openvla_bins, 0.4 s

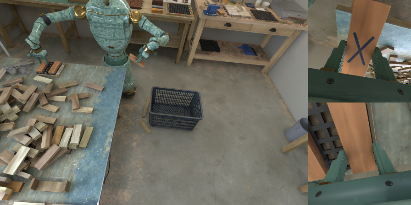R -961 -348 1449, -10 62 78, -99 -10 -5, 46. L -136 -356 1380, -66 45 60, -3 79 -62, 46. Base. Camera 1788, 10 -62 -78

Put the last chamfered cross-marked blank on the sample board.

128 129 129 128 128 128 84 128 128 128 128 128 128 84 128 128 128
